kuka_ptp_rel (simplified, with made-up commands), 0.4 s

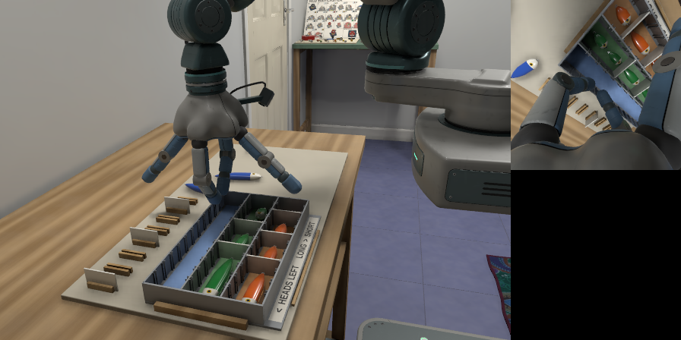R joints 17 -63 29 106 -2 46 -41, 476 232 77, -3 0 -100, 2 100 0, 11, tips 0 -15 157, 124 0 138, 0 15 157, -124 0 138. Torso joints 572. Base. Camera 235 796 370, 28 -88 -39, -96 -29 -4

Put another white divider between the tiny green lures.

PTP_REL {A1 -0.26, A2 10.73, A3 8.02, A4 -12.12, A5 0.24, A6 4.32, A7 -10.56}
GRIP(10.9)
